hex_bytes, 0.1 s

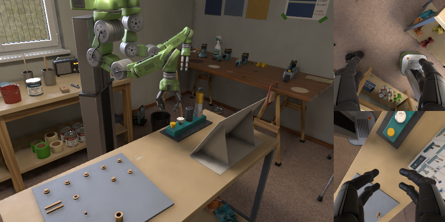R 22 503 1076, 0 100 0, 99 0 -14, 45, tips 18 -30 146, 18 30 147, -18 30 147, -18 -31 146. L 156 518 1859, 0 100 0, -17 0 -99, 126, tips 18 74 147, 18 -74 147, -18 -74 147, -18 74 147. Base. Camera 751, 1 44 90, 100 -2 0

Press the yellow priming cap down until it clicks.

done
